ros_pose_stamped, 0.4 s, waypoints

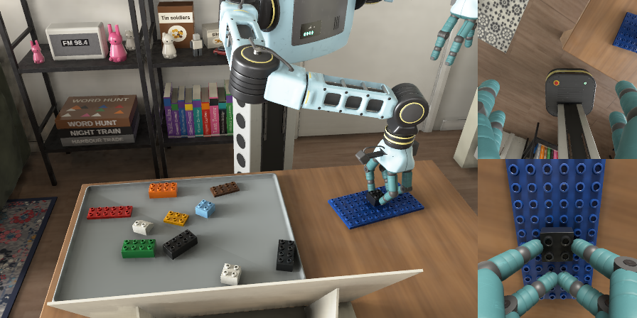R 515 -147 36, -1 -1 -100, -96 27 0, 26, tips 19 -21 131, 19 21 131, -19 7 127, -19 -7 127. L 454 115 287, 0 0 -100, 0 -100 0, 112, tips 19 66 131, 19 -66 131, -19 -66 131, -19 66 131. Base. Camera 938 -831 655, -67 46 -58, 57 82 -1
right_pose: {position: {x: 0.5148, y: -0.1465, z: 0.0365}, orientation: {x: 0.602, y: -0.798, z: 0.001, w: 0.005}}
right_gripper: {position: 0.0260}
right_thumb: {thumb_x: 0.0186, thumb_y: -0.0212, thumb_z: 0.1305}
right_index: {index_x: 0.0186, index_y: 0.0210, index_z: 0.1312}
right_middle: {middle_x: -0.0186, middle_y: 0.0067, middle_z: 0.1271}
right_ring: {ring_x: -0.0186, ring_y: -0.0067, ring_z: 0.1271}
left_pose: {position: {x: 0.4537, y: 0.1153, z: 0.2872}, orientation: {x: -1.000, y: 0.000, z: 0.001, w: 0.000}}
left_gripper: {position: 0.1117}
left_thumb: {thumb_x: 0.0186, thumb_y: 0.0661, thumb_z: 0.1310}
left_index: {index_x: 0.0186, index_y: -0.0661, index_z: 0.1310}
left_middle: {middle_x: -0.0186, middle_y: -0.0661, middle_z: 0.1310}
left_ring: {ring_x: -0.0186, ring_y: 0.0661, ring_z: 0.1310}
base: {forward: 0.0000, left: 0.0000, turn_left: 0.000}

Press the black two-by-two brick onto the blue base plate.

right_pose: {position: {x: 0.5151, y: -0.1458, z: 0.0311}, orientation: {x: 0.603, y: -0.798, z: 0.000, w: 0.008}}
right_gripper: {position: 0.0113}
right_thumb: {thumb_x: 0.0186, thumb_y: -0.0098, thumb_z: 0.1269}
right_index: {index_x: 0.0186, index_y: 0.0028, index_z: 0.1244}
right_middle: {middle_x: -0.0186, middle_y: 0.0038, middle_z: 0.1260}
right_ring: {ring_x: -0.0186, ring_y: -0.0038, ring_z: 0.1260}
left_pose: {position: {x: 0.4535, y: 0.1151, z: 0.2873}, orientation: {x: -1.000, y: 0.000, z: 0.001, w: 0.001}}
base: {forward: -0.0001, left: 0.0002, turn_left: 0.000}
